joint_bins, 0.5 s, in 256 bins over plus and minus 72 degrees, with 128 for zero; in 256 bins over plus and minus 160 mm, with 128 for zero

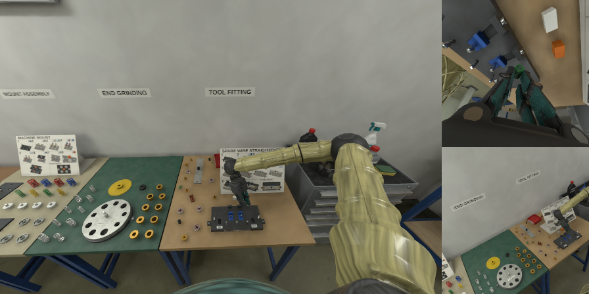R joints 92 52 62 111 -85 -89 31, 565 -300 961, -41 -22 -89, 46 -89 1, 15. Torso joints 836. Base. Head -17 36. Camera 135 -27 1700, 78 -24 -58, -29 -96 0

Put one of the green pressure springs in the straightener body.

127 136 132 129 143 143 175 17 123 128 128 128 128 128
